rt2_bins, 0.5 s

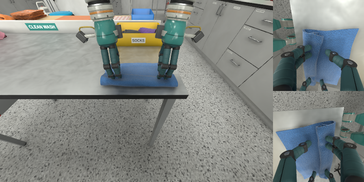R 465 -89 833, -16 10 -98, -99 2 16, 37, tips 0 -28 146, 12 26 146, -12 26 147. L 467 70 833, -16 -11 -98, 99 2 -16, 35, tips 0 27 145, 12 -26 147, -12 -26 146. Base. Head 0 48. Camera 187 0 1037, 67 0 -74, 0 -100 0

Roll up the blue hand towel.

0 132 129 128 128 113 131 181 128 128 128 128 128 128 128 128 128 132 128 128 128 114 124 183 128 128 128 128 127 128 128 128 128 128 128 128 128 128
